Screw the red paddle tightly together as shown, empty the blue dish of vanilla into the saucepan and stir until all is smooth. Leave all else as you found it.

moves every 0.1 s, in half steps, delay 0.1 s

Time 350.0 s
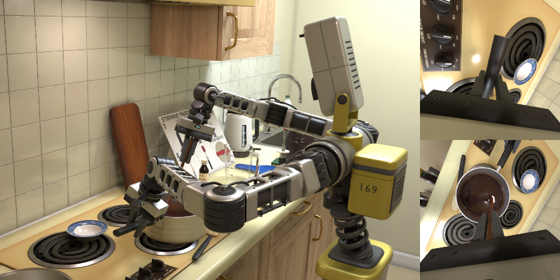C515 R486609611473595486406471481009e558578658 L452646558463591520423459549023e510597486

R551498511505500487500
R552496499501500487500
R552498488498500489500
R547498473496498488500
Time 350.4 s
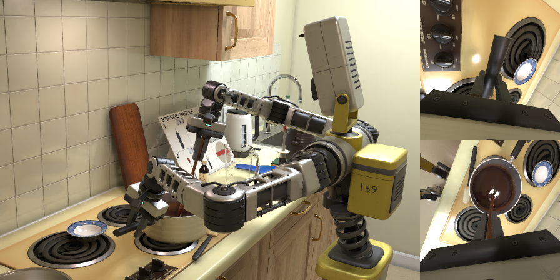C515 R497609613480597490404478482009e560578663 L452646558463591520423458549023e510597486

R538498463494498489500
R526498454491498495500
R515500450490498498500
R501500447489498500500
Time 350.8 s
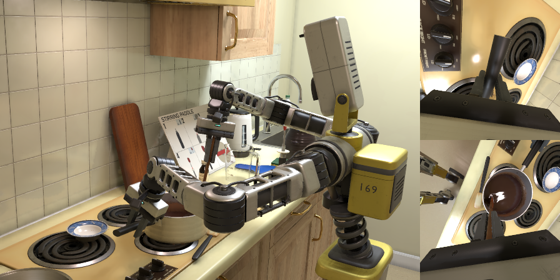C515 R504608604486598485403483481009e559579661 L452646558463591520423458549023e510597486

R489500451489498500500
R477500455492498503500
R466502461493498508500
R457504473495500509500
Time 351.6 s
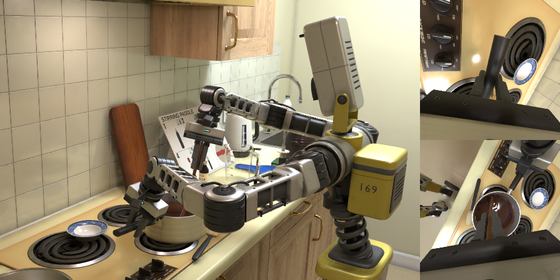C515 R491610592479595476405474481009e555579648 L452646558463591520423459549023e510597486

R458504537505502508500
R470502550508504507500
R483500555509504504500
R500498556511502500500
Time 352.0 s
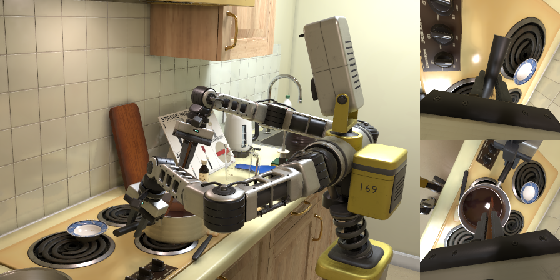C515 R483610600473595481406470482009e555579650 L452646558463591520423459549023e510597486

R516498553510502497500
R529498548508502495500e510504536
R539498537507502492500
R547498523505500491500
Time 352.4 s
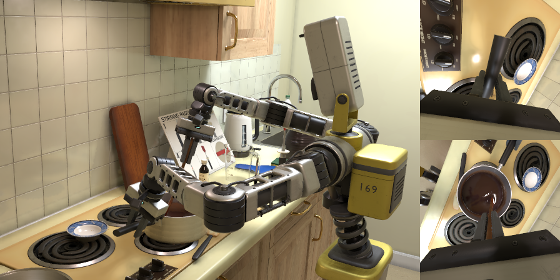C515 R487610611475596488405473481009e558579657 L452646558463591520423459549023e510596486

R551496511504500489500
R552496499501500486500
R551498485500500485500
R544500470496500488500
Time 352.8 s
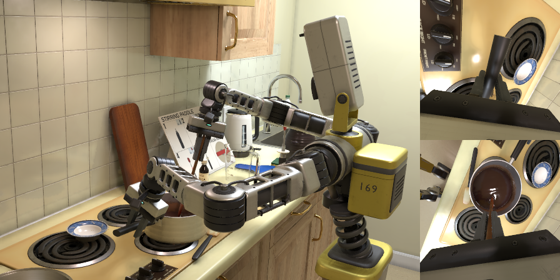C515 R497609612480597489404479481009e560579663 L452646558463591520423458549023e510596486

R534500457493498491500
R518500449490498494500
R501502442487498495500
R485502451487498499500
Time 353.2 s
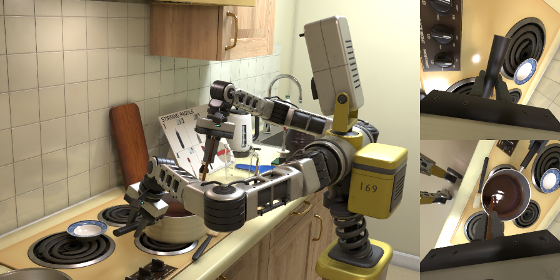C515 R503608603485598484403482481009e558579659 L452646558463591520423458549023e510596486

R478502468492498503500
R485500483
hold
hold
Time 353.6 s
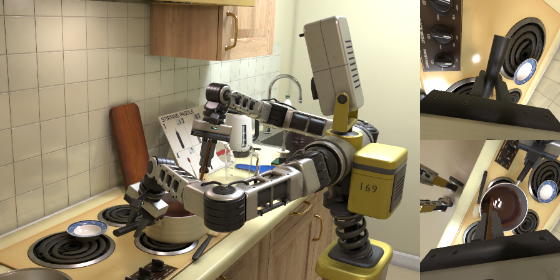C515 R500609597485597480404481481009e557580656 L452646558463591520423459549023e510596486

R500500500499500502500
hold
hold
hold
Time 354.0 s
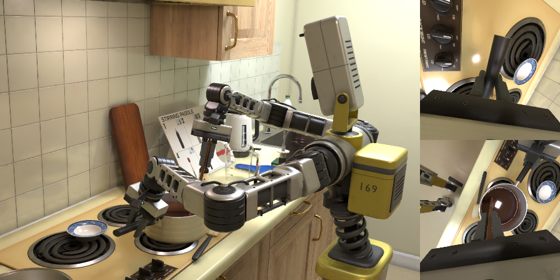C515 R500609597484596479404480481009e557580656 L452646558463591520423459549023e510596486

hold
hold
hold
hold
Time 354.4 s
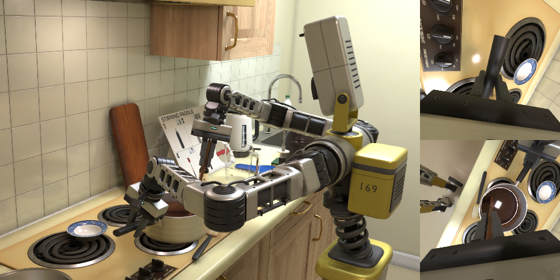C515 R500609597484596479404480481009e557580656 L452646558463591520423459549023e510596486

hold
hold
hold
R501482503506500490500
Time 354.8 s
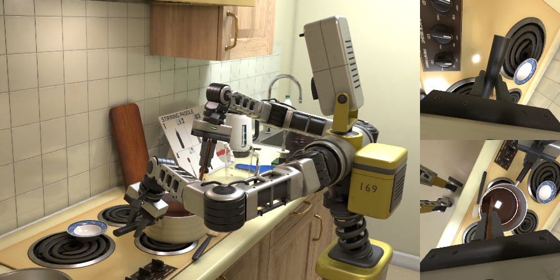C515 R500609597484596479404480481009e557580656 L452646558463591520423459549023e510596486

R504466506510500480500e493458457
R510466506509500478500e498452461
R515480512507500481500e504464478
R510492513504500489500e505476491
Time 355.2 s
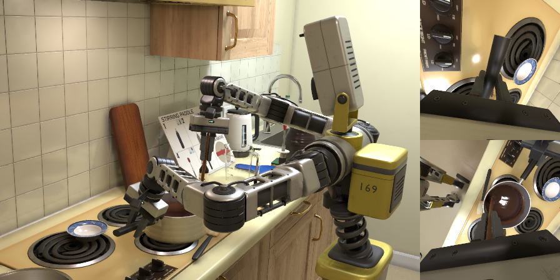C515 R501603598497599485402494481009e556571649 L452646558463591519423459549023e510596486

R503504510502500494500e504488500
R500514506
R500522504
R499522502
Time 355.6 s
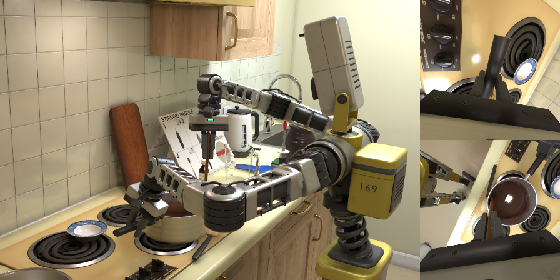C515 R502604600501599487402498480009e557571650 L452646558463591519423459549023e510596486

R498516499
R496510500500500504500
R491506501498500510500
R483504504498500516500
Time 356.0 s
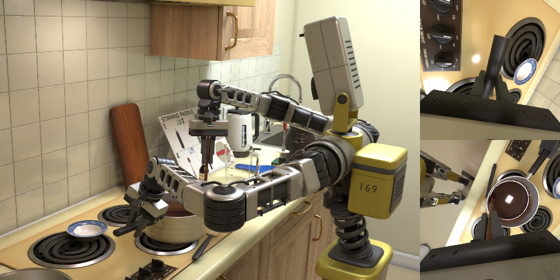C515 R501608600498599487402496480009e557572651 L452646558463591519423459549023e510596486

R477504504496500520500
R473506504498502523500
R473506504498502521500
R473500502499500514500
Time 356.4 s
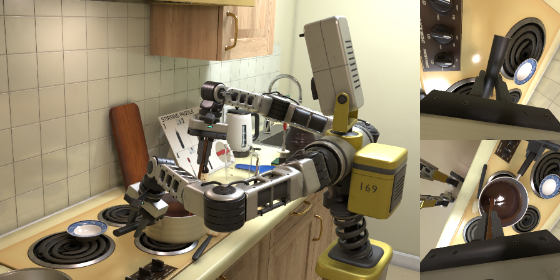C515 R496609601484597485404481481009e558573656 L452646558463591519423459549023e510596486

R471496497499500508500
R462488487499500508500
R452482481496500509500
R446482479496498511500
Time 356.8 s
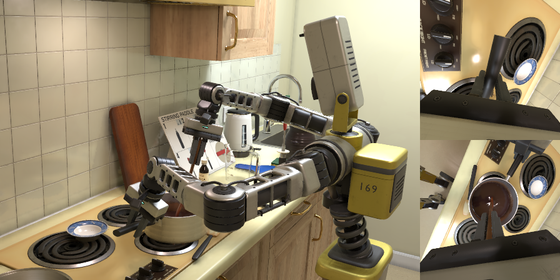C515 R489607599477596484405474482009e557573650 L452646558463591519423459549023e510596486

R446490479496498509500
R458500481497500507500
R472506489
R486516497499500504500
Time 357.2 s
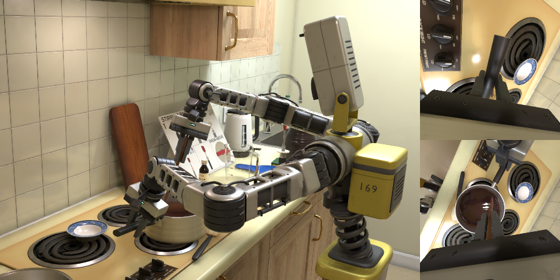C515 R479606595472594481407468482009e554573641 L452646558463591519423459549023e510596486

R498522499
R502520501
R504514501
R513508505501500496500
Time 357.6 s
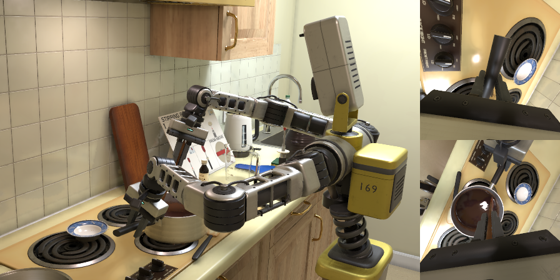C515 R478610595471594480407467482009e554575643 L452646558463591519423459549023e510596486

R524502509502500494500
R537498515503500493500
R546496520503502493500
R550496521503502493500
